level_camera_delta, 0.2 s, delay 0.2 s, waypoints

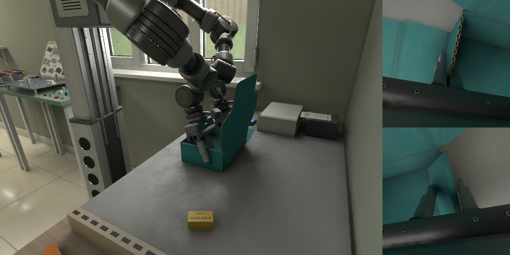R 49 378 653, 29 92 -26, -54 -7 -84, 38. L 161 406 843, 35 92 -19, -49 1 -87, 2. Base. Camera 1224, -1 39 92, 100 3 0

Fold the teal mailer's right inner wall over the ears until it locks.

R500514498504498497492 L500510498500501500498 B500500500
